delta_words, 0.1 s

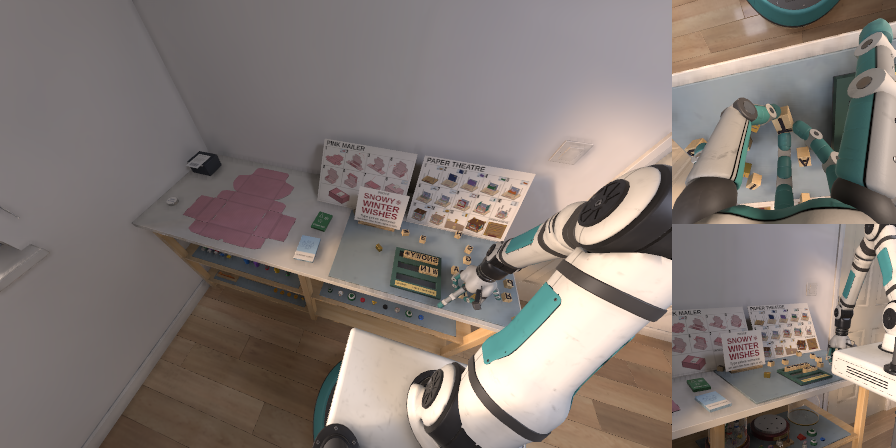R 458 780 307, 0 100 0, -13 0 99, 25, tips 0 -20 147, 106 -34 135, 12 15 146, -12 18 147, -105 -34 136. Base. Camera 828, 0 78 62, 100 0 0

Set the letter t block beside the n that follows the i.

R left 12 up 22 away 8 tipnear 1 close 15t500504499i496501503m499500499r504494497l504502503
